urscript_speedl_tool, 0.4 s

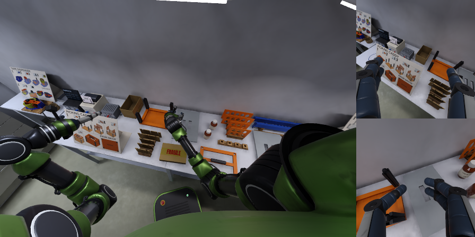R -2 705 555, 37 58 72, 88 3 -47, 36, tips 0 -27 145, 12 26 146, -12 26 147. L -442 433 322, -20 54 82, 97 0 24, 126, tips 0 75 145, 12 -74 147, -12 -74 147. Base. Camera 922, 0 81 58, 100 0 0

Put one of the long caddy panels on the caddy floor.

speedl(in_tool([0.087, 0.196, 0.106, -0.41, -0.17, 0.45]), a=5) # right
rq_move(181) # right
set_thumb([0.000, 0.000, 0.000]) # right
set_index([0.000, 0.000, 0.000]) # right
set_middle([0.000, 0.000, 0.000]) # right
speedl(in_tool([0.000, 0.001, -0.001, 0.00, 0.00, 0.00]), a=5) # left
rq_move(0) # left
set_thumb([0.000, 0.000, 0.000]) # left
set_index([0.000, 0.000, 0.000]) # left
set_middle([0.000, 0.000, 0.000]) # left
set_base([0.000, 0.000, 0.000])
